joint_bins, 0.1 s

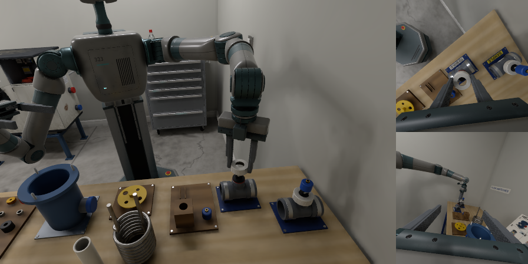R joints 4 29 42 138 -71 82 -31, 426 -286 292, 53 84 -7, 84 -52 14, 128. L joints 98 27 -103 58 -79 86 161, 775 263 144, 0 0 -100, 75 66 0, 52. Torso joints 713. Base. Camera 1167 -31 568, -78 32 -53, 41 91 -5

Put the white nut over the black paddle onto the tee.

128 128 128 128 128 128 128 255 126 128 128 128 127 126 128 96 128 128 128 128
